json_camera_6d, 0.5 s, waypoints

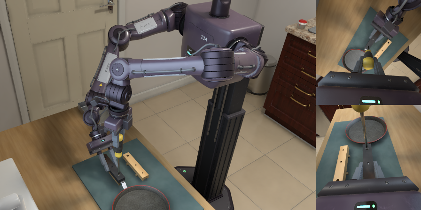R -185 243 1306, 38 92 -5, -81 31 -50, 30. L -138 125 1161, -7 80 60, 41 -52 75, 29. Base. Camera 1042, 7 -80 -60
{"right": {"position": [-0.185, 0.243, 1.306], "rotation": [0.449, -0.231, -0.863, -0.807, 0.309, -0.503], "gripper": 0.030}, "left": {"position": [-0.138, 0.125, 1.161], "rotation": [-0.910, -0.298, 0.288, 0.408, -0.522, 0.749], "gripper": 0.029}, "base": [0.000, 0.000, 0.000]}

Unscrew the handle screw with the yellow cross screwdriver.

{"right": {"position": [-0.185, 0.244, 1.306], "rotation": [0.448, -0.232, -0.863, -0.808, 0.308, -0.502], "gripper": 0.000}, "left": {"position": [-0.138, 0.128, 1.160], "rotation": [-0.738, 0.360, -0.571, -0.671, -0.482, 0.563], "gripper": 0.000}, "base": [0.000, 0.000, 0.000]}
